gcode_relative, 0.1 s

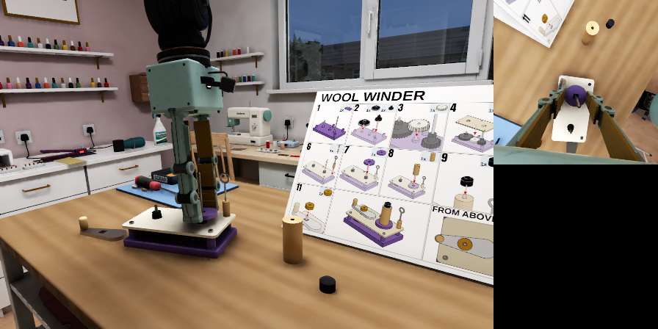R 637 55 79, -6 -10 -99, -98 -19 8, 56. Base. Camera 208 -296 270, 84 49 -22, 50 -87 -4

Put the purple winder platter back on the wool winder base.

G91 G1 X0.0 Y0.0 Z0.0 A1.1 B-1.0 C0.0 S45.9
